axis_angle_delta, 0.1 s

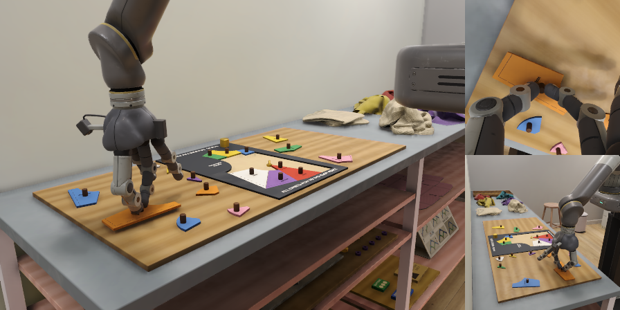R 507 397 46, 3 -3 -100, 62 -79 4, 6, tips 0 -17 176, 30 113 167, 0 12 178, -30 117 163. Base. Camera -153 670 315, 77 -58 -26, -60 -80 -3

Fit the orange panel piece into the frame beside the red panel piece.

position: 0.0 -0.2 1.8; gripper: 0.0; thumb: 0.0 1.0 -0.4; index: 0.0 -0.4 0.2; middle: 0.0 -1.4 -0.6; ring: 0.0 -0.8 0.6
base: 0.0 0.0 0.0
